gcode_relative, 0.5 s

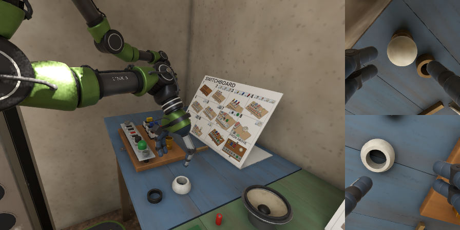R 325 -212 911, -2 2 -100, -36 93 3, 68, tips 0 -44 145, 12 42 147, -12 42 147. L 635 340 926, 0 0 -100, 57 -82 0, 55, tips 0 37 146, 12 -35 146, -12 -36 147. Base. Camera 73 -599 1226, 49 79 -36, 85 -52 3

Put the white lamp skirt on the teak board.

T1 G91 G1 X3.7 Y-22.2 Z-31.5 A-0.3 B-0.2 C-0.6 S68.9
T2 G91 G1 X0.0 Y0.0 Z0.0 A0.0 B0.0 C0.0 S55.1
